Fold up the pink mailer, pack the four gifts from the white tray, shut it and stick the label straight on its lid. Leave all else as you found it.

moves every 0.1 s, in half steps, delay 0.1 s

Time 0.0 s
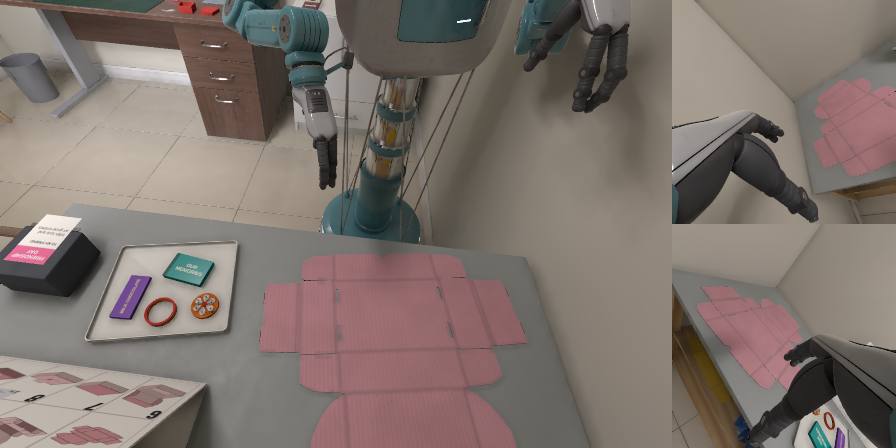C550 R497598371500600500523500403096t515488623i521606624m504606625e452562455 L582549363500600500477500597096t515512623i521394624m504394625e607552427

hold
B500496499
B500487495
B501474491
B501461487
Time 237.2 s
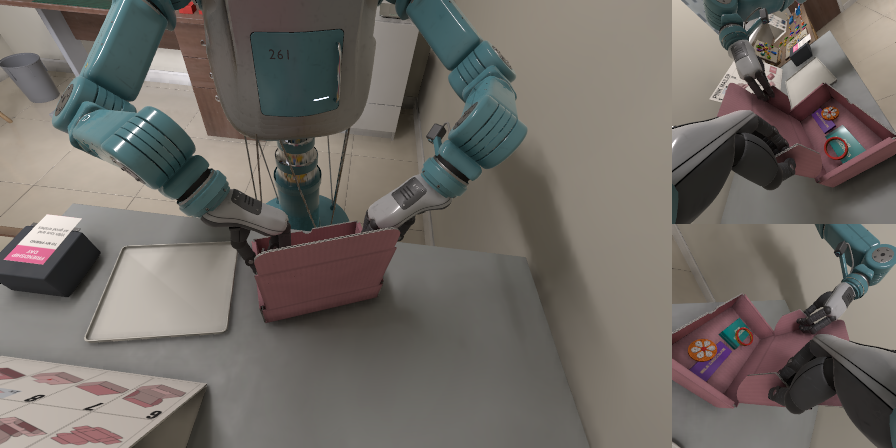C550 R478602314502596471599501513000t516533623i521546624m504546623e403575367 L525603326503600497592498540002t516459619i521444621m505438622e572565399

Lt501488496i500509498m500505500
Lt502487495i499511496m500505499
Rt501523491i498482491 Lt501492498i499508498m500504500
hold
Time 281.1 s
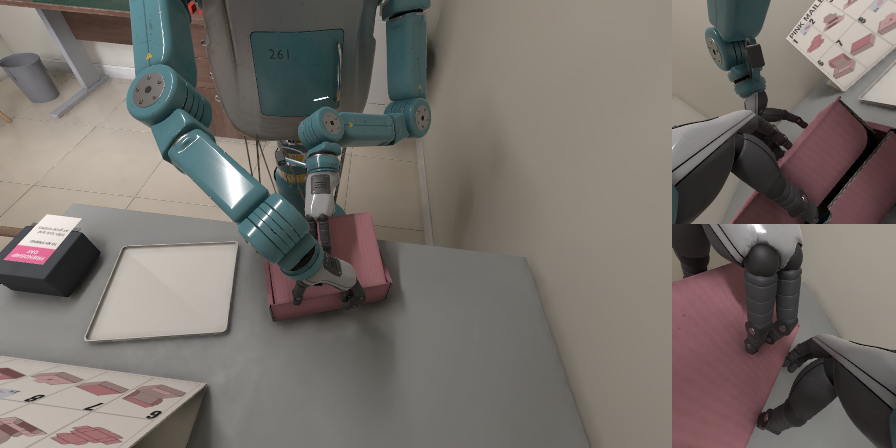C550 R500629314482598490598519511073t514502624i521590625m504590625e438568364 L498621338509593464496536593071t515513622i523427629m503429628e548604423

hold
hold
L500506500507500501500
L499508501514498503500e497492486
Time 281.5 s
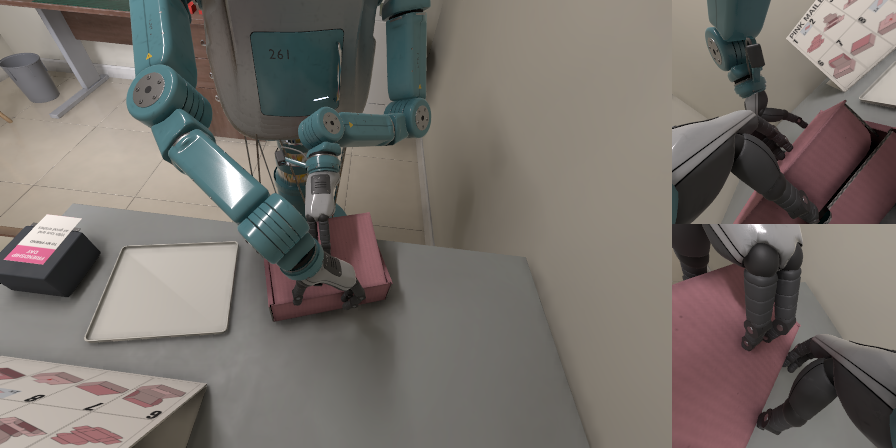C550 R500629314482598490598519511073t514502624i521590625m504590625e438568364 L498622338508593465496536593067t515514622i522431628m504432627e548604423

L497508503517498503500
L497510509518500504500
L496512516518502504500
L495510520516502504500
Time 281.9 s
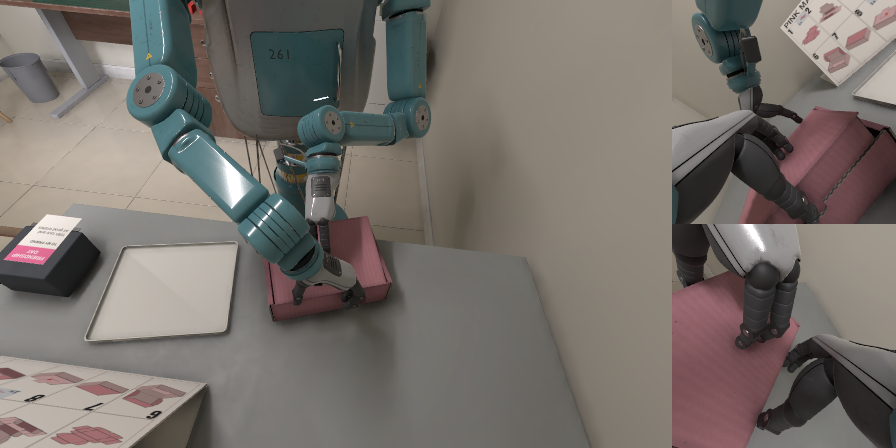C550 R500629314482598490598519511073t514502624i521590625m504590625e438568364 L497623340506597475495525597065t515513623i522432628m504434626e548602421

L493508521516500504500i500505499m500503500
L495510523516500504500i499506498m500504499
R500500500500500500500 L503500494496500499500i499506499m500505499
L504496484m500505499
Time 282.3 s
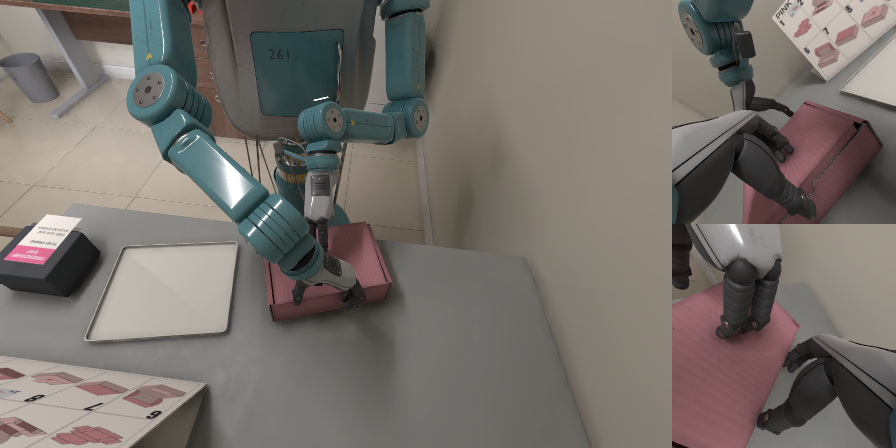C550 R500629314482598490598519511073t514502624i521590625m504590625e438568364 L496624344503599484494516598057t514510624i522436627m504439625e547603421

Rt501501500 Li500503500
hold
hold
R499506499 L499502510507500501500
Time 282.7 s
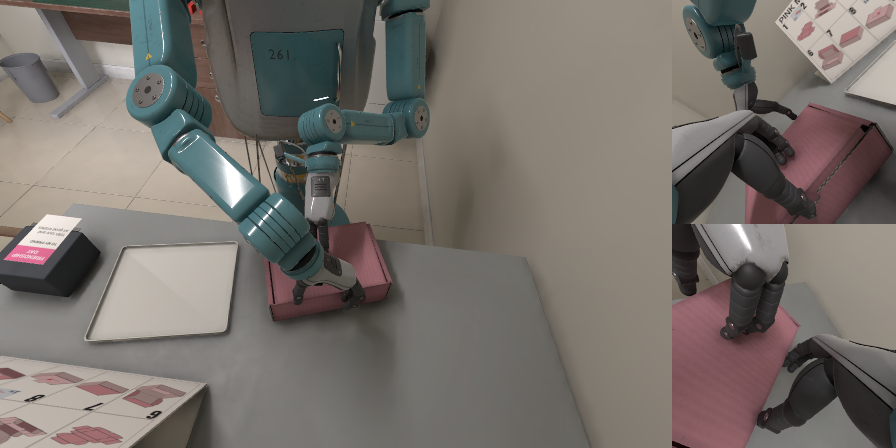C550 R500629314482598490598519511072t515503624i521590625m504590625e438568364 L497624342505598479495521598053t514509624i521440626m504442625e547603421

R497510500500500497500 L495504520514500503500
L493506524516500504500
L495508520513500504500
R496510499 L495512520511500503500i500503499
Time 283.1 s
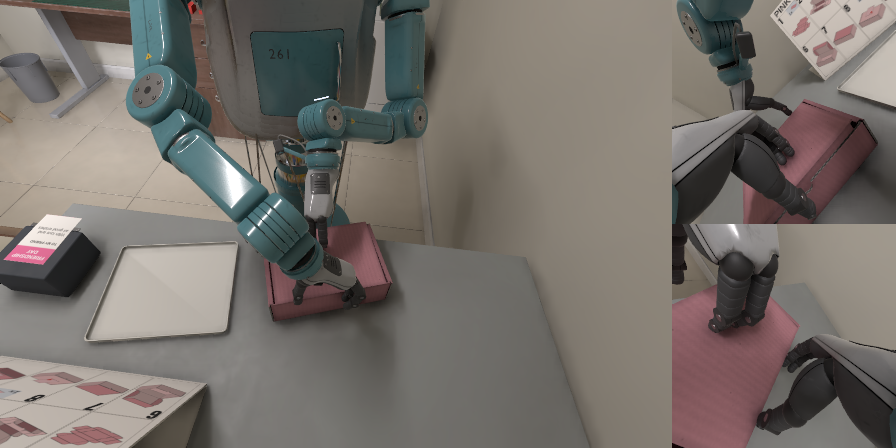C550 R500629314483598490598518511073t515502624i521590625m504590625e437568364 L496624346503599487494513599054t514509624i522439627m504443625e546603421

L496512518510500501500i500504499
L496510513508500500500
hold
Li499504499
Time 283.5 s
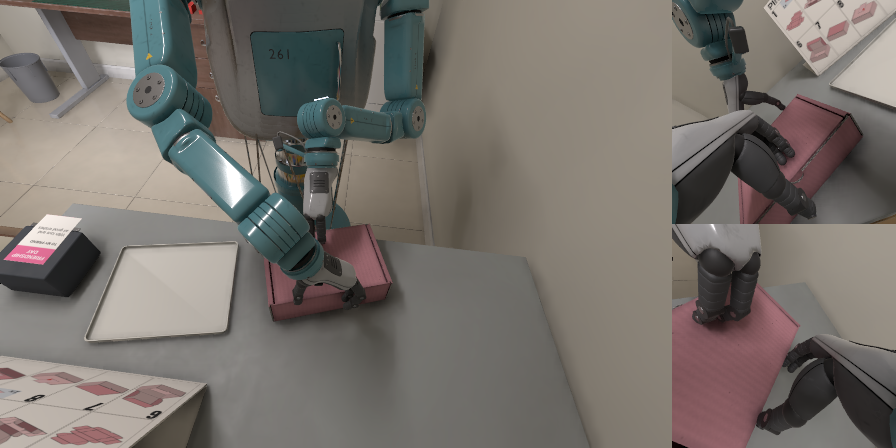C550 R500629314482598490598519511073t515502624i521590625m504590625e438568364 L495626349502600493494507600052t514509624i522442626m504443625e545604422

Li499505498
Li499506498
L500508500i500505498
L501510499
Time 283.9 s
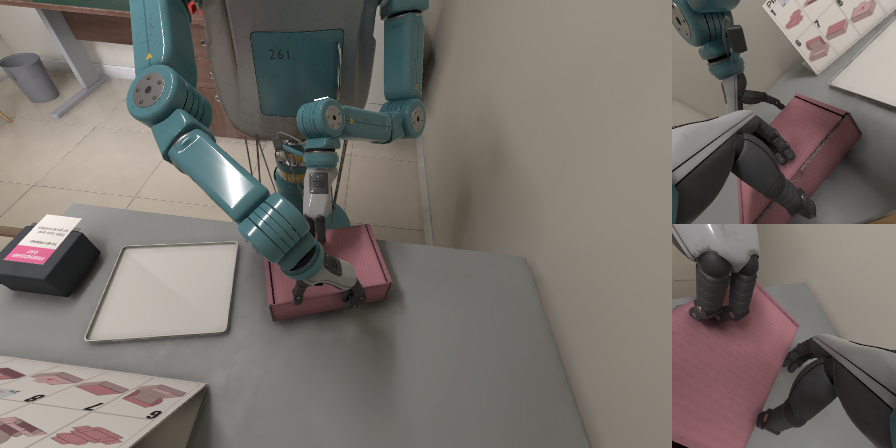C550 R500629314482598490598519511073t515502624i521590625m504590625e438568364 L495626349502600493494507600050t514509624i521447624m504443625e545604422

L500510500
R496508499 L500504500
R499498496 L500486500
R499486493 L501466499
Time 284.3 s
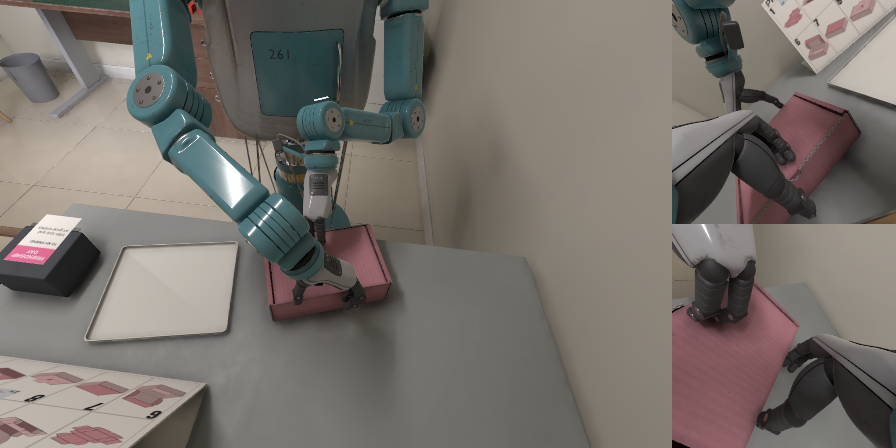C550 R500629314482598490598519511073t515502624i521590625m504590625e438568364 L495627349502600494494507600049t514509624i521449623m504443625e545604422

R503466491 L500448497
R503450494 L500444500e498482476
R503438497500500500500 L500460500
R501434499
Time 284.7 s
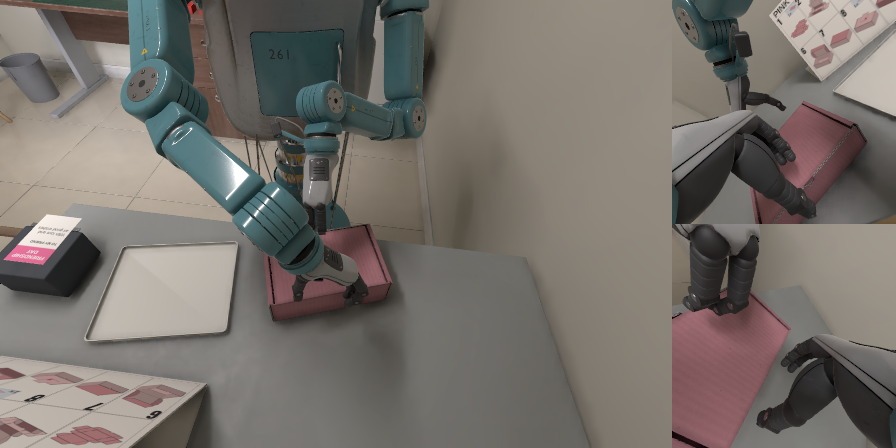C550 R500622312483598490598518511072t515503624i521590625m504591625e437565363 L495617349502600493494507600049t514509624i521449623m504443625e545602419

R500456500
R500482500
hold
hold
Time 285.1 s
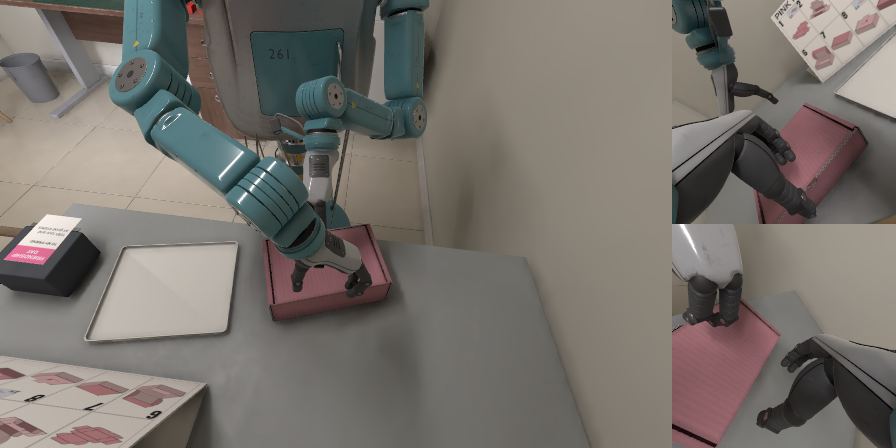C550 R501614312483598490598518511072t515503624i521590625m504591625e436561361 L495616349502600493494507600049t514509624i521449623m504443625e545601418

hold
Rt500498500i500503500m500495499
Rt500494500i498508500m500475490
Rt500489500i496511500m501460473
Rt500487499i495509499m501463457
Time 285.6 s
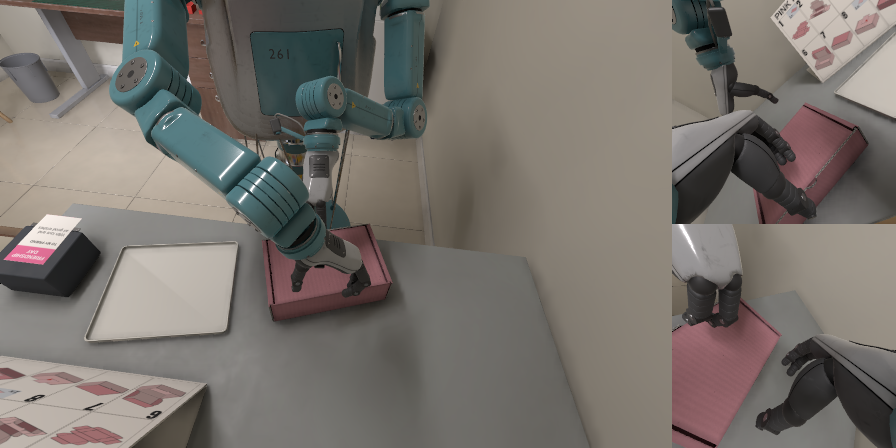C550 R501614312483598490598518511071t515499624i520596625m504574619e436561361 L495616349502600493494507600049t514509624i521449623m504443625e544601418

Ri496507498m503479465
Rm502493479
Rm500498493
Rm500499495
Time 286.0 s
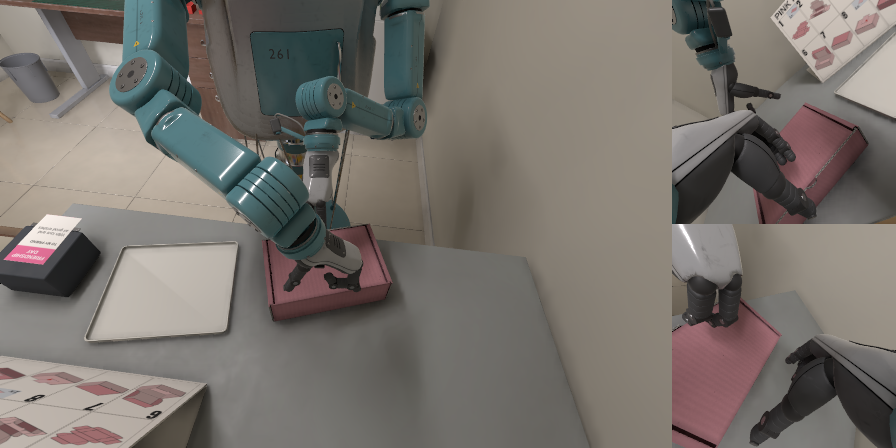C550 R501614312483598490598518511070t515488623i515603625m506544578e436561361 L495616349502600493494507600049t514509624i521449623m504443625e544601418

B499500499
B490502493
B476506482
B463509473
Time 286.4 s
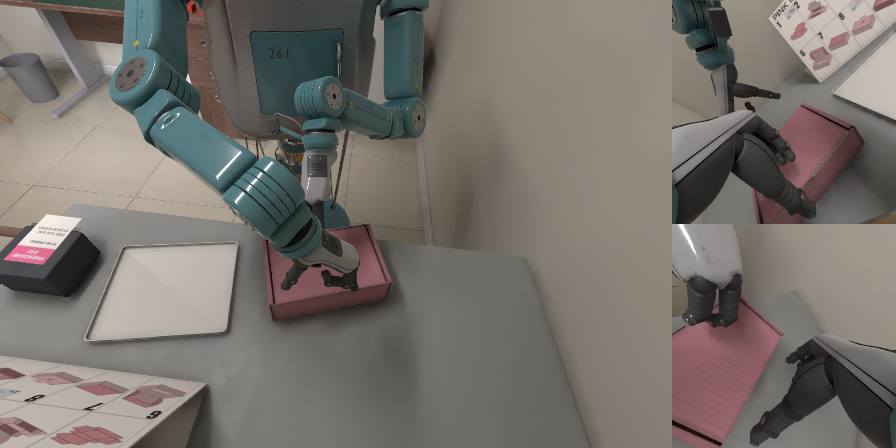C550 R498615314483598491598518509070t515488623i515603624m506543575e435561363 L493617351502600494495506600049t514509624i521449623m504442625e544601419

B458510469
B462509473
B475506482
hold
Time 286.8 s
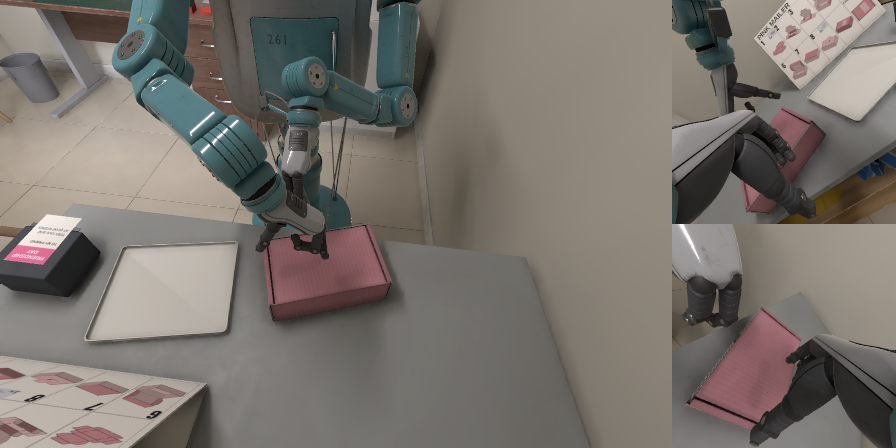C550 R486614331482598491598518501070t515488623i515603624m506543575e427561384 L484616368501600493504507600049t514509624i521449623m504443625e540601430

hold
hold
hold
hold
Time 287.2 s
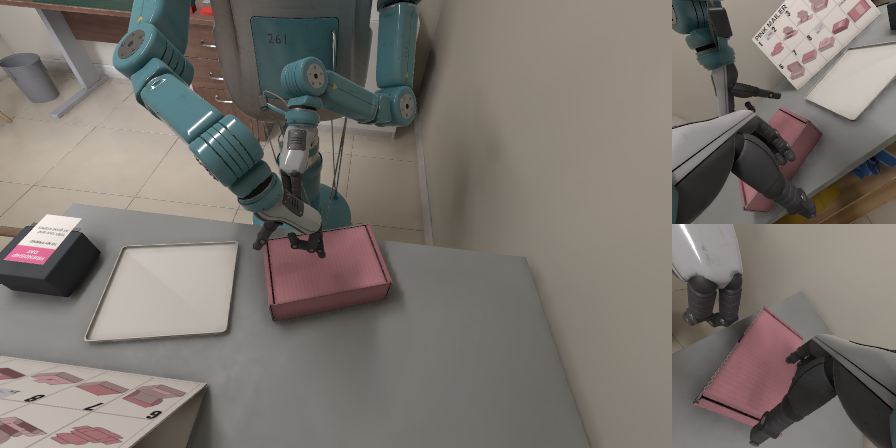C550 R485614331482598492598518501070t515488623i515603624m506543575e426561386 L483616368501600493504507600049t514509624i521449623m504443625e540601432

hold
hold
R484496504493510490500t500504501i500494501 L535496481500510500500t501493501i500484502m500490501
R468492510487520479500t500509501i500489501 L570492463503518500500t501487501
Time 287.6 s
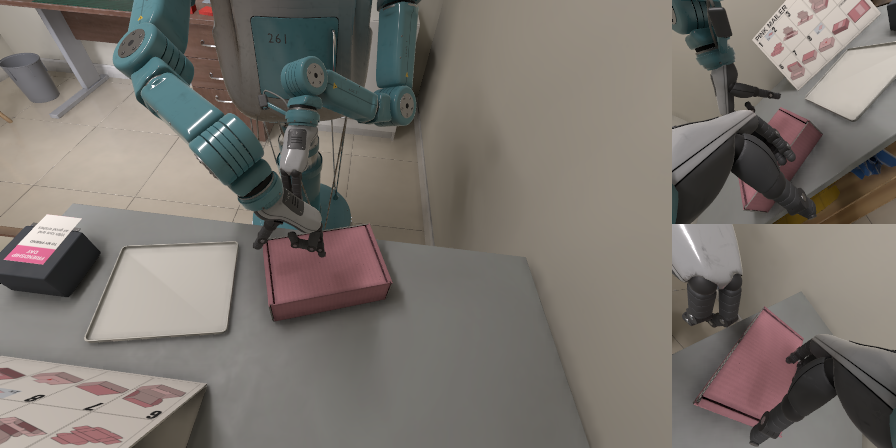C550 R485614331483598491598518500070t515488623i515603625m506543575e426561386 L484616368501600493505506600049t514509624i521449623m504442625e540601431

R456492513484524473500t500513501i500489500 L587490454503522500500t501486500m500492500e583474486
R461492515484524473500t500513500 L586488452503524500500t500489500e583468486
R462492516486524475500t500512500i500493499 L589488452503524500500t500490500e575468489
R463492515486524475500t500512500i500489500 L587490454503524500500t500487500
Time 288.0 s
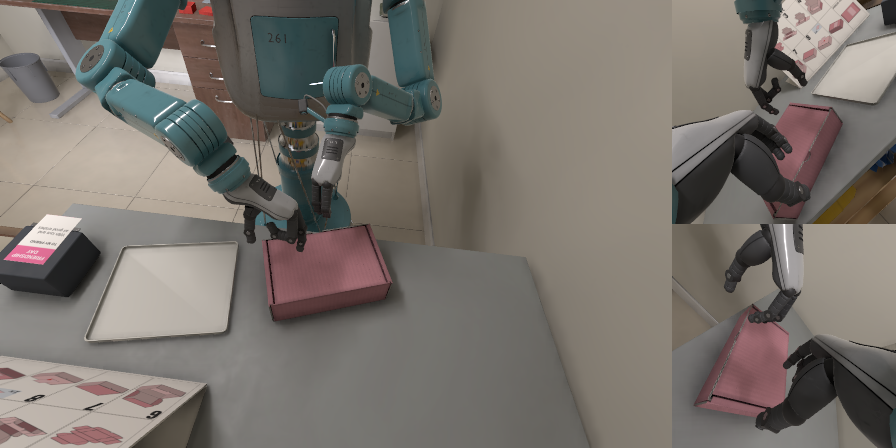C550 R477612333498598482598498482049t515503624i515590625m506543575e404570390 L502614358501600495521505598046t515494624i521433625m504433625e555596430

R463494512484524473500t500513500i500487500 L587490454503522500500t500486500
R465494513483524475500t500511500i500488500 L587490454503522500500t500486500
R465494513484524476500t500509500i500495500 L586488452503522500500t500496500i500502500m500501500
R465494513486524475500t500502500i500496500 L584488454503524500500t501491498i500507498m500504499
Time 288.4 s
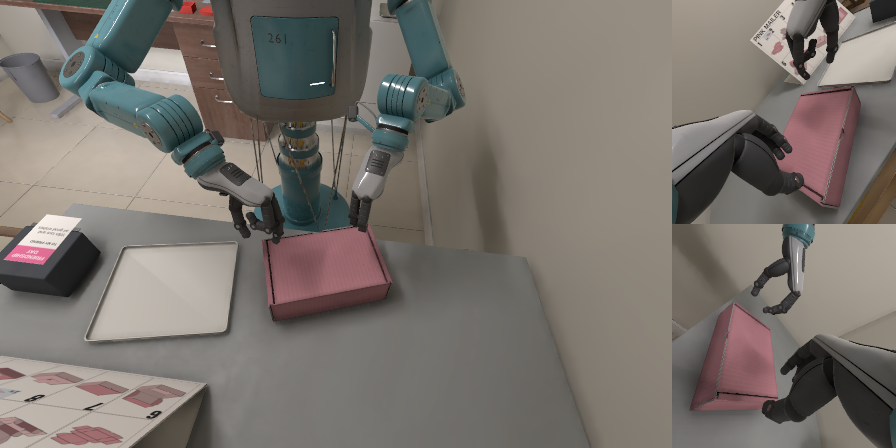C550 R470610335512594469591478466027t515517624i515575625m506543575e388577400 L520612349500600498538502593030t515478625i521433625m504433625e567590428

R465494513484524473500t500502500 L586490455503524500500t500496500i500499500m501500500
R466494514483524475500t500500499i500497500 L580492458503522500500t500493499i500501500m500501500
R468496513483524475500t500507499i500492499m500500498 L551494474t499500501i500496501m500498501
R468496513484524476500t500501500i500499500m500501500 L518498490
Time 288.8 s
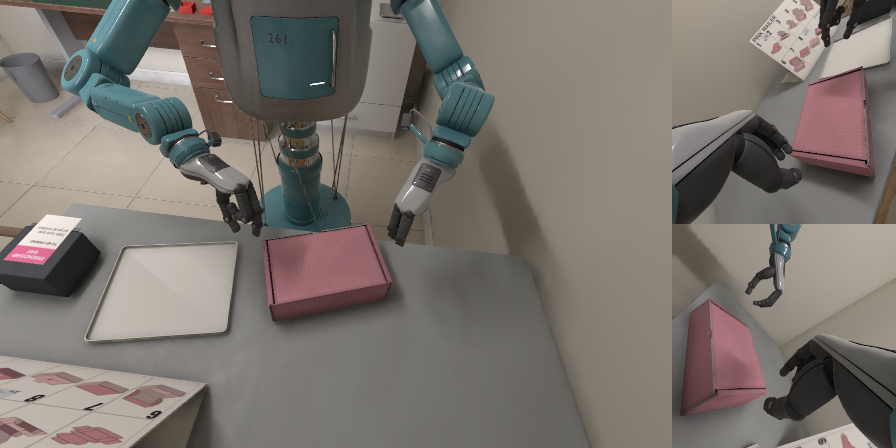C550 R463608338523587456578457455023t515520624i515573625m506543574e378584411 L537610340499600500552500586022t515472624i521435625m504434625e574582425

R465496513484524476500t500506500i500494499m500500499 L501500499
R465496513483524475500t500498500i500503500m500500501 L500500500
R465498513483524475500
R462498513484526476500
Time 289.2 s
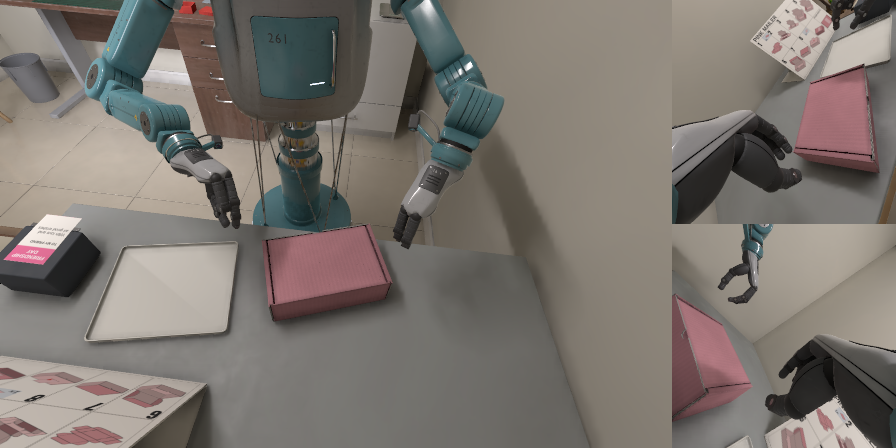C550 R456607340529576442560438449018t515523624i515570625m506543574e375594426 L538610340500600500552500585026t515474625i521433625m504433626e574581425

R458498515484526476500
R455500517484526476500
R448500519483528478500
R441502520483528478500
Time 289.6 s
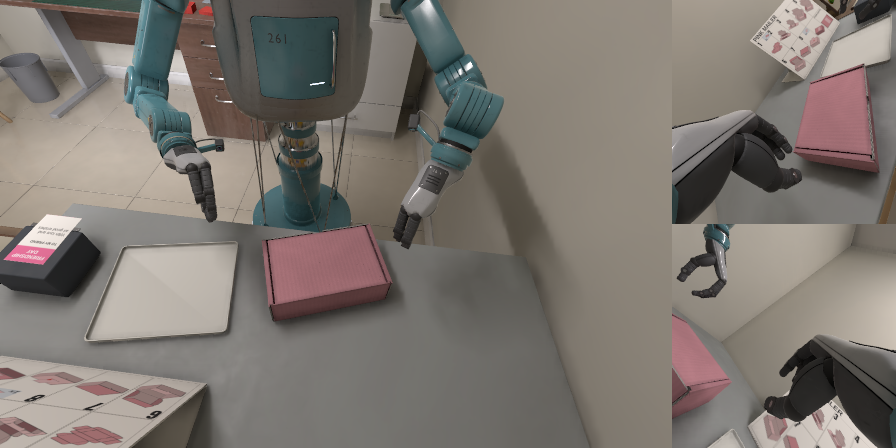C550 R447606343530564429538424448022t515521624i515572625m506543574e381605445 L538610340500600500552500585026t515474625i521433625m504433626e574581425

R430506526484528479500
R418508529484528482500
R408512531487526487500
R401516532491524492500
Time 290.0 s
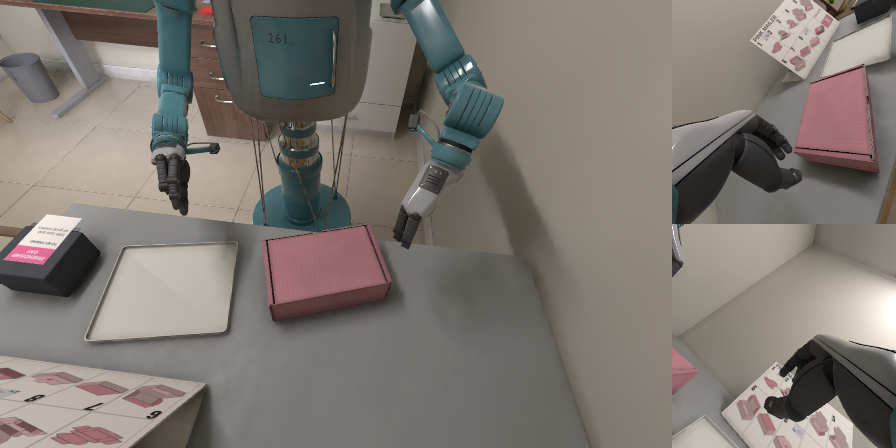C550 R431606348523551417516414452022t515521624i515572625m506543574e392611465 L538610340500600500552500585026t515474625i521433625m504433626e574581425

R399520532496520496500
R399522532496518499500
R399522532497518500500
R397520534497518500500
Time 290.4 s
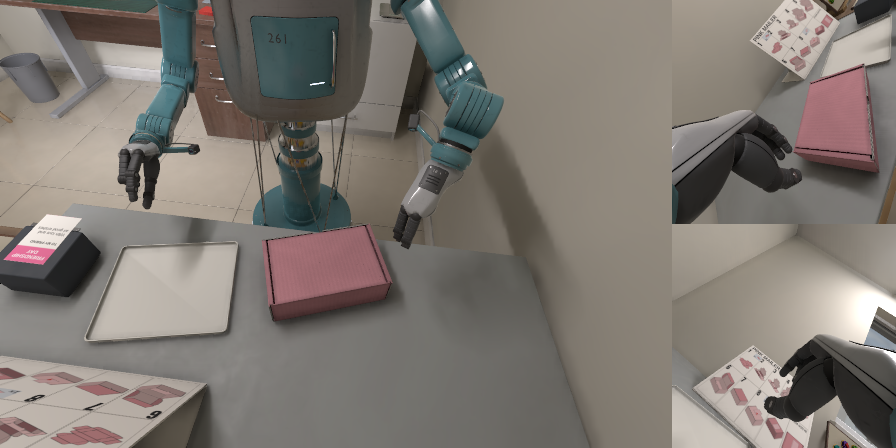C550 R409610354512547413507412453022t515521624i515572625m506543574e392608477 L538610340500600500552500585026t515474625i521433625m504433626e574581425

R397520534497518500500
R399522532497518500500
R399522532497516500500
R399520532497516500500
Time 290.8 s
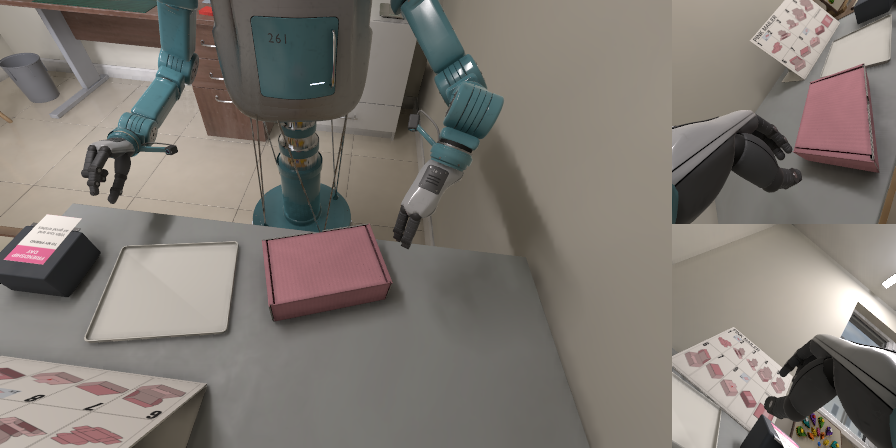C550 R387615361502546411501411454022t515521624i515572625m506543574e390605484 L538610340500600500552500585026t515474625i521433625m504433626e574581425

R399520532497518500500
R406520531497518500500
R439512519
R477504506
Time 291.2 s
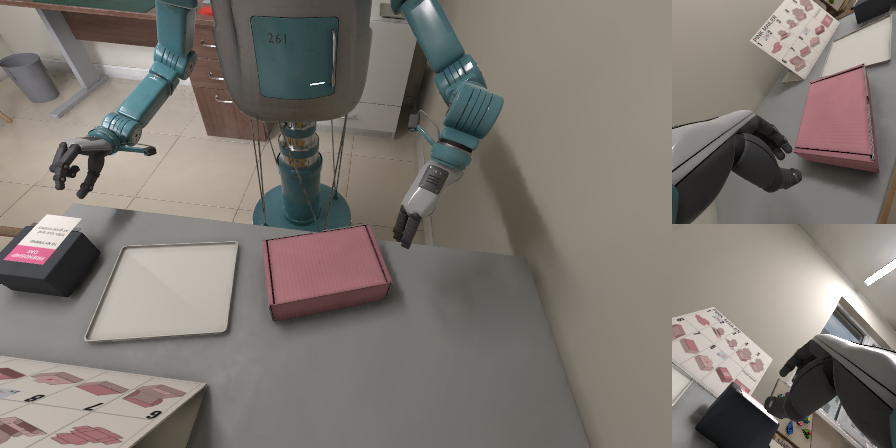C550 R366619367492544411496410456022t515521624i515572625m506543574e387603487 L538610340500600500552500585026t515474625i521433625m504433626e574581425

hold
hold
hold
R500500500
R498516490494500500500
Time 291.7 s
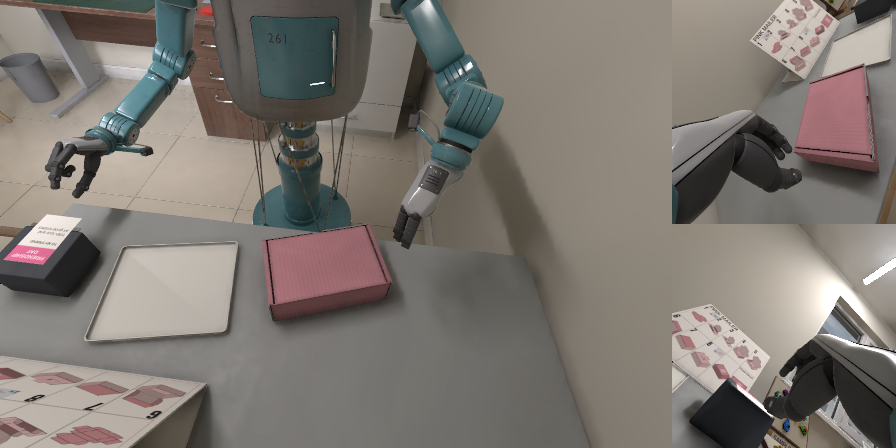C550 R365619368491544411496410456022t515521624i515572625m506543574e387602487 L538610340500600500552500585026t515474625i521433625m504433626e574581425

R494544475486502500500
R494554460483502500500
R495542453489500500500
R495522453496500501500
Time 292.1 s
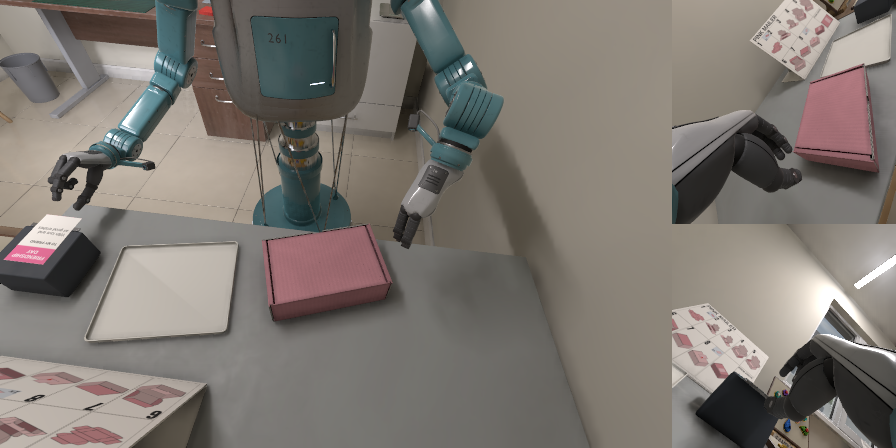C550 R364626363490536407496407464022t515521624i515572625m506543574e389607479 L538610340500600500552500585026t515474625i521433625m504433626e574581425

R495510456499500501500
R495504468
hold
R500500497
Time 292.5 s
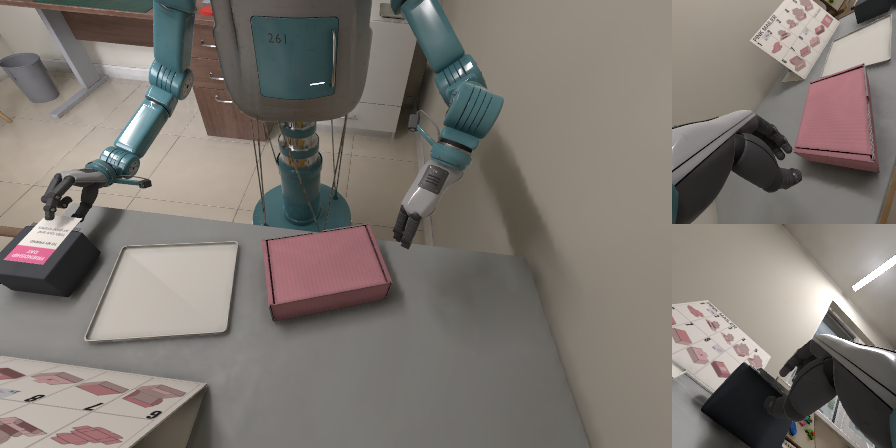C550 R363629354490534406496406466022t515521624i515572625m506543574e388609469 L538610340500600500552500585026t515474625i521433625m504433626e574581425

hold
hold
Rt500504500i500497500
hold
Ri500497500
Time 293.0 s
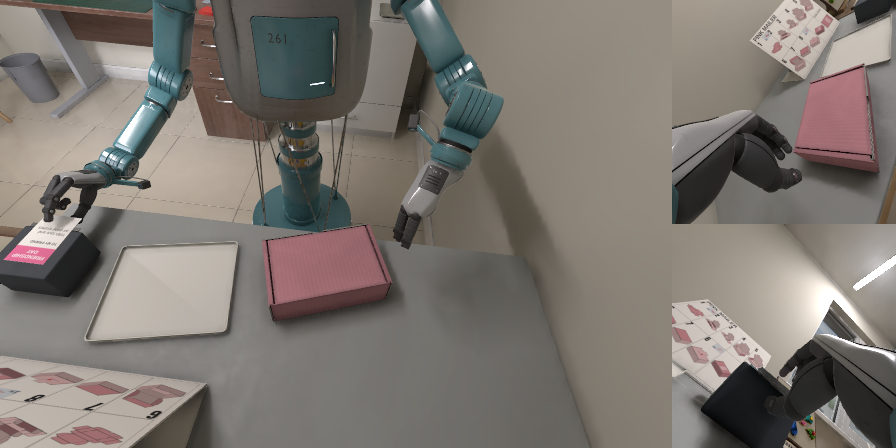C550 R363629354490534407496406466020t515522624i516571625m506543574e388609468 L538610340500600500552500585026t515474625i521433625m504433626e574581425

Rt500503500i500497500
Ri500497500
Rt500503500i500497500
Ri500497500
Rt500503500i500497500
Rt500503500i500496500
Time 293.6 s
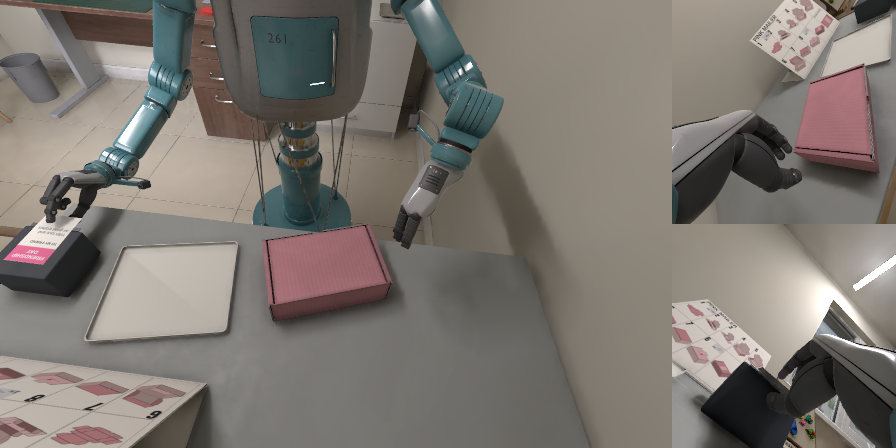C550 R363629354490534407496406466013t515527624i516567625m506543574e388609468 L538610340500600500552500585026t515474625i521433625m504433626e574581425

hold
Rt500503500i500496500
Ri500496500
Rt500503500i500496500
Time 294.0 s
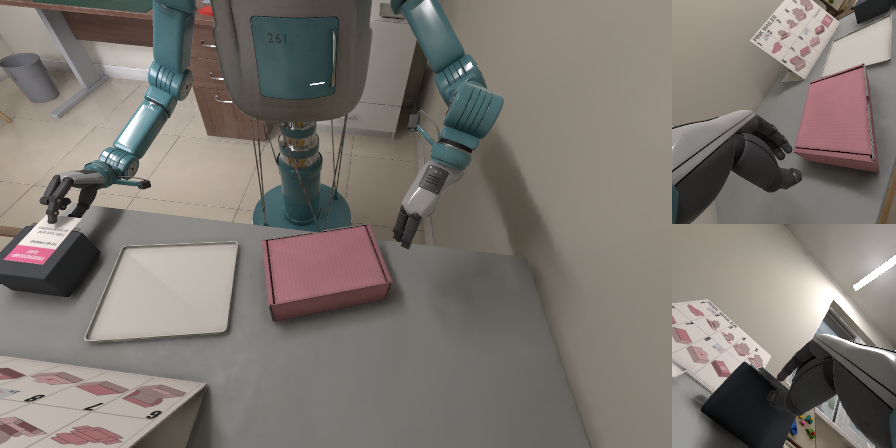C550 R363629354490534407496406466008t516530624i516563625m506543574e388609468 L538610340500600500552500585026t515474625i521433625m504433626e574581425

Rt499503500i500496500
Ri500496500
Rt499503500i500496500
Rt500503500i500495500
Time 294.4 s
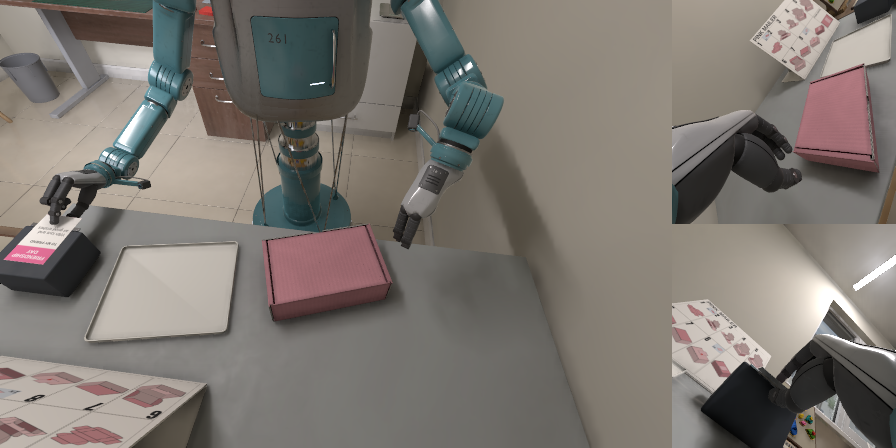C550 R363629354490534407496406466002t515533624i516558625m506543574e388609468 L538610340500600500552500585026t515474625i521433625m504433626e574581425

Rt500503500i500495500
Rt500503500i500499500
Rt500503501i500501500
Rt500503500e492496500
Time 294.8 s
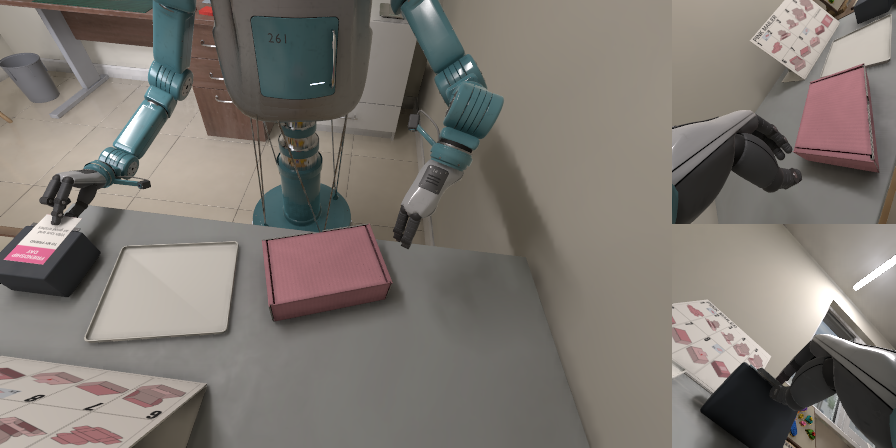C550 R363628354490534406496406466000t515537624i516554626m506543574e388609468 L538610340500600500552500585026t515474625i521433625m504433626e574581425

Rt500504500e475488503
Rt500501499i500497499e463482503
Rt500504499i501493498m500500499e459480502
Rt501507498i502490497m500500497e459478499
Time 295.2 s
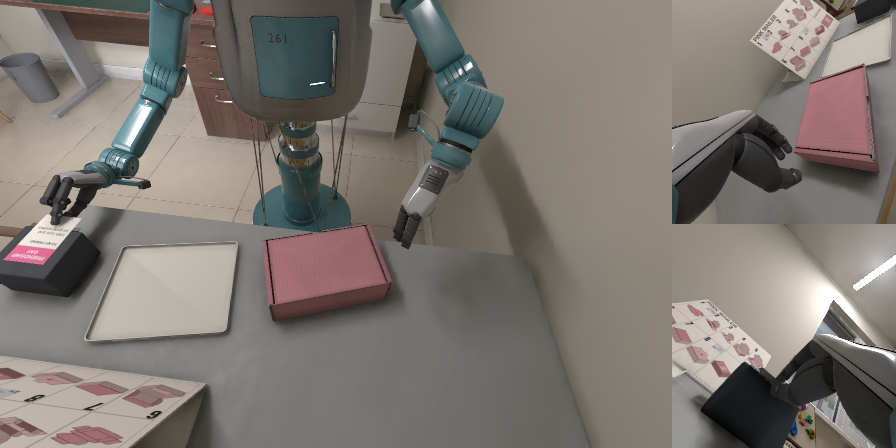C550 R363629354490534406496406466000t515540624i516556626m506543574e384607469 L538610340500600500552500585026t515474625i521433625m504433626e574581425

R500500500e458476498
Rm500500497e458474495
Rm500500497e457472492
Rm500500497e457470486
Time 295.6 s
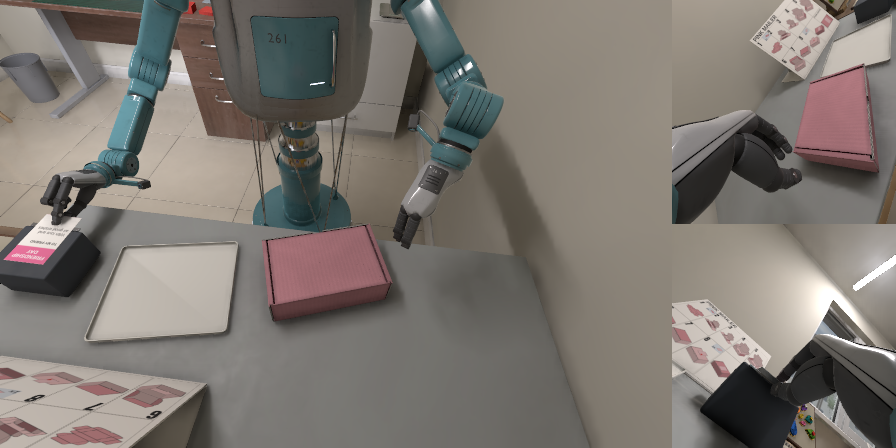C550 R363628354490534406496406466000t515541624i517554626m506543571e375602468 L538610340500600500552500585026t515474625i521433625m504433626e574581425

Rm500500497e457468483
Rm500500497e459468479
Rm500500497e460466475
Rm500500497e462466471
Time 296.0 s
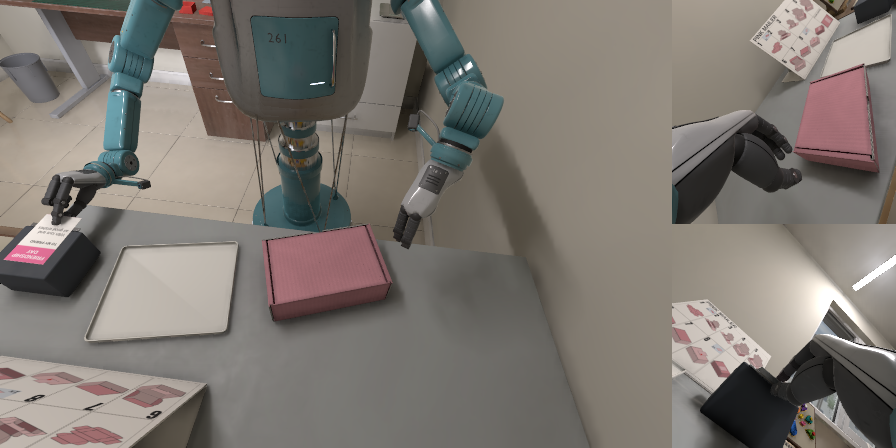C550 R363628354490534406496406466000t515541624i517554626m506544567e366595465 L538610340500600500552500585026t515474625i521433625m504433626e574581425

Rm500500497e464466468
Re469466466
Rm500501498e471466464
R501494501497500500500e480474472
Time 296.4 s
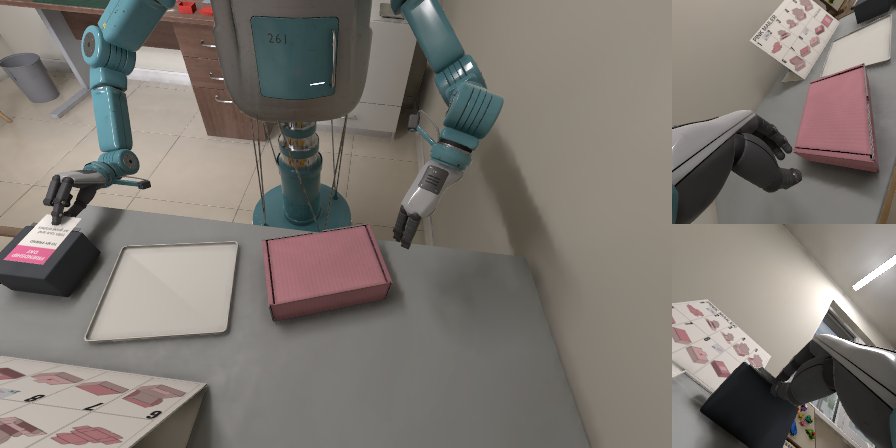C550 R363628354490534406496406466000t515541624i517554626m506544564e359588458 L538610340500600500552500585026t515474625i521433625m504433626e574581425

R500480506490500502500e490486487
R502460510487500502500
R502440516487500502500
R502428516487500502500
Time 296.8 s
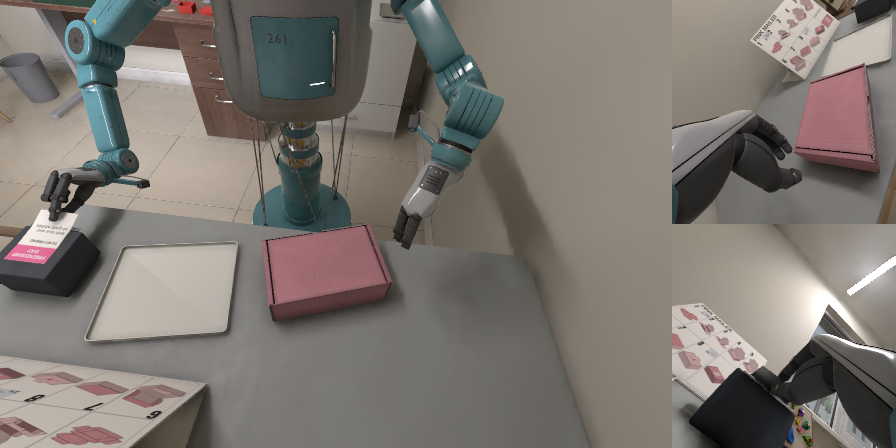C550 R363624354490529405497404471000t516541624i517552625m506545563e356584455 L538610340500600500552500585026t515474625i521433625m504433626e574581425

R502426513489498500500
R524442507492498500500
R566470498496496501500
R596492491499494501500e518532496
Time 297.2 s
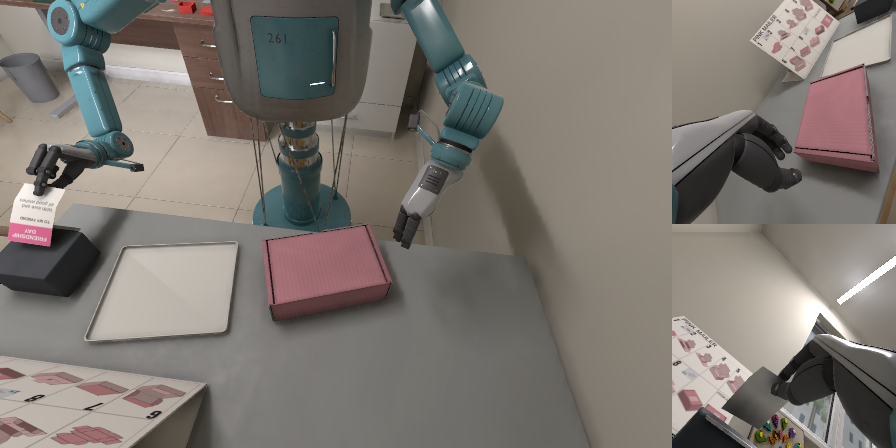C550 R365610357491522403497402478000t515541624i517552625m506545563e351575457 L538610340500600500552500585026t515474625i521433625m504433626e574581425

R606500486497492500500e525542491
R606502486499492499500
R606502489500492500500t501507498
R606502489501492501500
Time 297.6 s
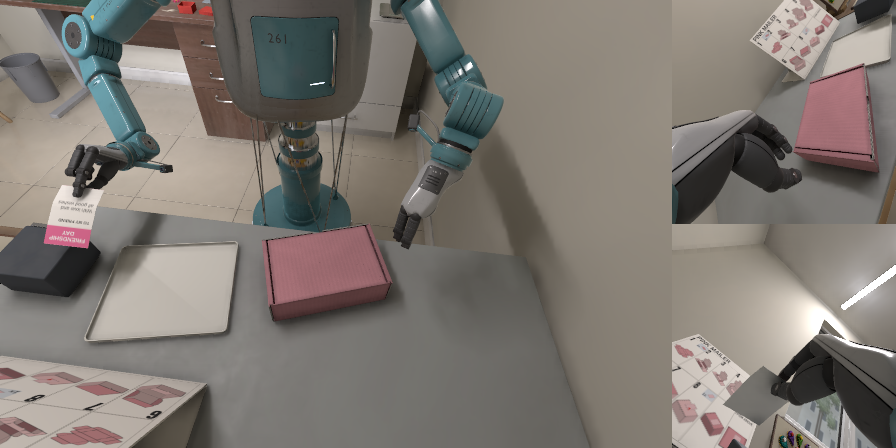C550 R387609355495521402498402479000t515541624i517552625m506545563e356584456 L538610340500600500552500585026t515474625i521433625m504433626e574581425

R606500489500490500500
R605500488500490500500
R605502488500492500500
R605502488500492500500e552542478
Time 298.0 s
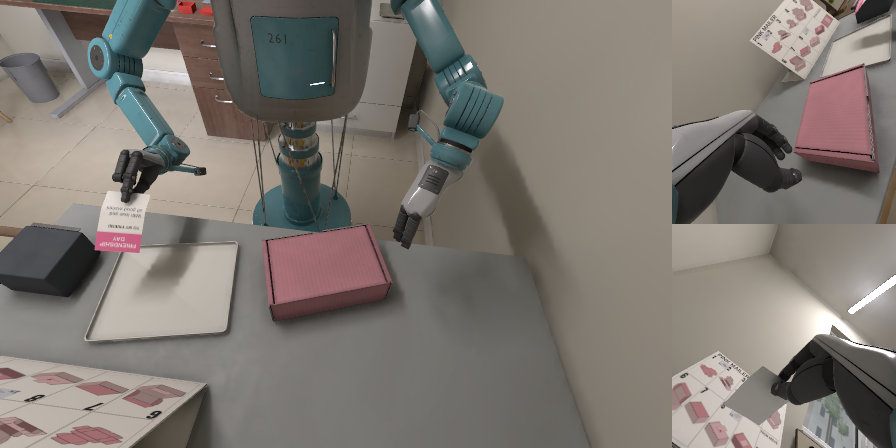C550 R409609353500521402500402479000t516541624i517552625m506545563e365594455 L538610340500600500552500585026t515474625i521433625m504433626e574581425

R606502489500492500500e555538475
R606502489500492500500e559538477
R605500488500492500500e565536477
R605500488501492499500e566532475
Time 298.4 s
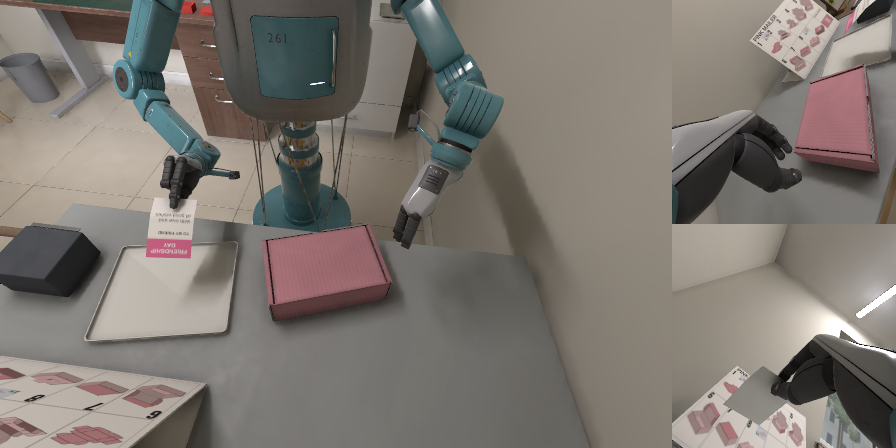C550 R432610351505521402501402480000t516541624i517552625m506545563e378604450 L538610340500600500552500585026t515474625i521433625m504433626e574581425

R606502489501492499500
R606502489501492501500
R605500488501492501500
R603500489500492500500
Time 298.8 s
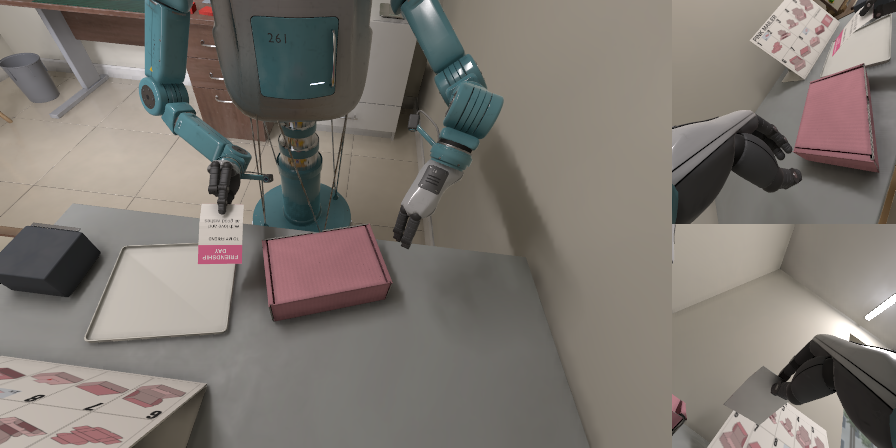C550 R454610348510521403502402479000t516541624i517552625m506545563e393610445 L538610340500600500552500585026t515474625i521433625m504433626e574581425

R605502488500490500500
R605502488500492500500e569502458
R606502489501492499500e570496457
R605502488500492500500e577492464
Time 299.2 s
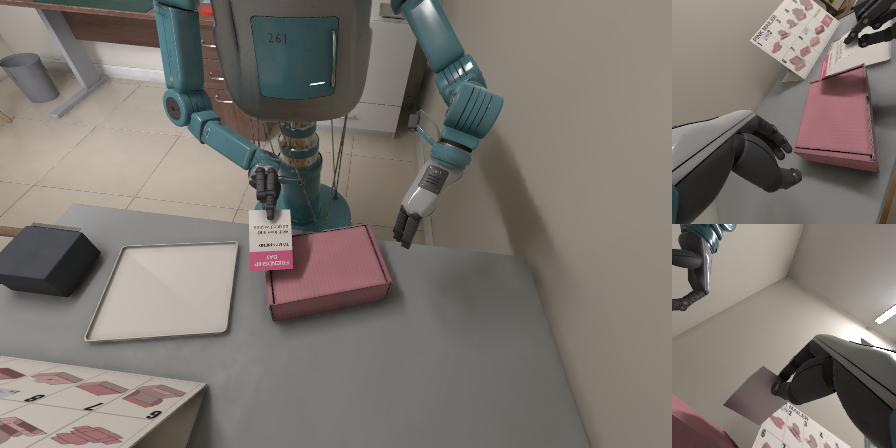C550 R477610346515521403503402480000t516541624i517552625m506545563e409612438 L538610340500600500552500585026t515474625i521433625m504433626e574581425

R605500488500492500500e583488469
R582500491501494501500e565488477
R541500495
hold
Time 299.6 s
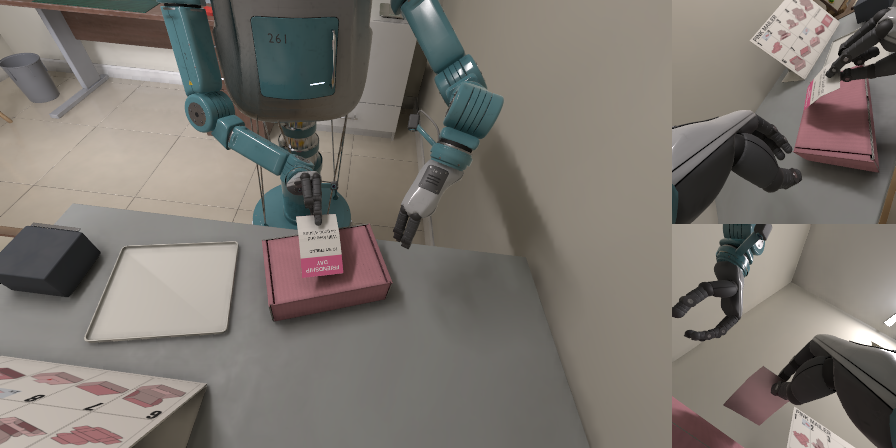C550 R497610344519520404504402480000t515541624i517552625m506545563e426610432 L538610340500600500552500585026t515474625i521433625m504433626e574581425

R499500501
hold
R500510497503498494500
R497528492504496484500
